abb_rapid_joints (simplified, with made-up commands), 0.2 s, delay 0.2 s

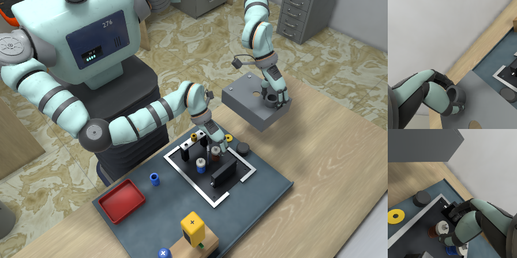R joints 70 6 -68 79 57 -106 117, 488 114 94, 0 0 -100, 100 -1 0, 41, tips 13 12 104, 18 66 105, 3 66 105. L joints 78 79 -73 109 82 -69 76, 544 290 224, -3 0 -100, -100 0 3, 32, tips 12 -17 104, 17 -61 105, 3 -62 105. Torso joints 252. Base. Camera 864 -262 877, -49 37 -79, 66 75 -5
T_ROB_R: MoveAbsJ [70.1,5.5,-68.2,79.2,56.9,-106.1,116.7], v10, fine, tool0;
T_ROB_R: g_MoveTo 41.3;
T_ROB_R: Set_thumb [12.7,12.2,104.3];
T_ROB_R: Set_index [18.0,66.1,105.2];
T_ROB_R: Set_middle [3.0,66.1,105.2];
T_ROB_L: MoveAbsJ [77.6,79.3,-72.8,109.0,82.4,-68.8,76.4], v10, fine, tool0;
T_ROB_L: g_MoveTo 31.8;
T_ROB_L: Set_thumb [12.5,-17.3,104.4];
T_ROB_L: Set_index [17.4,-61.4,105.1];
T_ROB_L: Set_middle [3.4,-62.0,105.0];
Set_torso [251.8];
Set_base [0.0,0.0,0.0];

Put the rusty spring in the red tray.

T_ROB_R: MoveAbsJ [67.6,4.0,-71.2,74.6,51.5,-99.4,115.0], v100, fine, tool0;
T_ROB_R: g_MoveTo 26.8;
T_ROB_R: Set_thumb [12.7,20.4,104.3];
T_ROB_R: Set_index [18.0,59.5,105.3];
T_ROB_R: Set_middle [3.0,60.4,105.2];
T_ROB_L: MoveAbsJ [77.8,79.3,-72.8,108.9,82.8,-69.0,76.3], v10, fine, tool0;
T_ROB_L: g_MoveTo 17.1;
T_ROB_L: Set_thumb [15.8,-47.3,93.3];
T_ROB_L: Set_index [16.8,-41.5,99.2];
T_ROB_L: Set_middle [3.3,-52.0,102.5];
Set_base [0.2,-0.1,0.0];
